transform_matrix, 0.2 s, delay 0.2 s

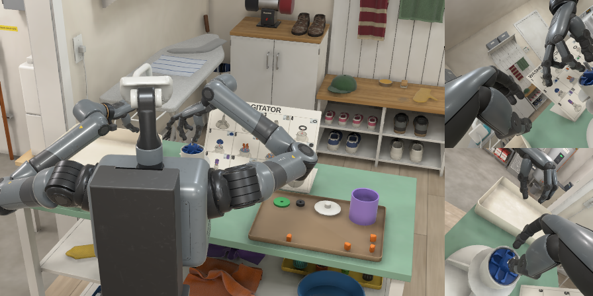R 569 -35 259, -1 1 -100, 34 94 1, 56, tips 18 33 124, 26 69 125, 6 142 110, -15 66 103. L 604 143 285, 46 -36 -81, -64 50 -58, 36, tips 17 -20 123, 26 -73 124, 6 -73 124, -15 -73 121. Base. Camera -1220 -272 1161, 88 7 -46, 8 -100 1
right matrix: -0.939 0.343 -0.007 0.569 0.343 0.939 0.013 -0.035 0.011 0.010 -1.000 0.259; gripper: 0.056; thumb: 0.018 0.033 0.124; index: 0.026 0.069 0.125; middle: 0.006 0.142 0.110; ring: -0.015 0.066 0.103
left matrix: -0.615 -0.641 0.459 0.604 -0.788 0.501 -0.358 0.143 -0.001 -0.582 -0.813 0.285; gripper: 0.036; thumb: 0.017 -0.020 0.123; index: 0.026 -0.073 0.124; middle: 0.006 -0.073 0.124; ring: -0.015 -0.073 0.121
base: 0.000 0.000 0.000

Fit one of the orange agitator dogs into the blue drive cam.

right matrix: -0.933 0.359 -0.008 0.550 0.359 0.933 0.014 -0.065 0.012 0.010 -1.000 0.279; gripper: 0.060; middle: 0.006 0.152 0.103; ring: -0.016 0.091 0.109
left matrix: -0.615 -0.640 0.460 0.604 -0.788 0.501 -0.358 0.143 -0.001 -0.582 -0.813 0.285
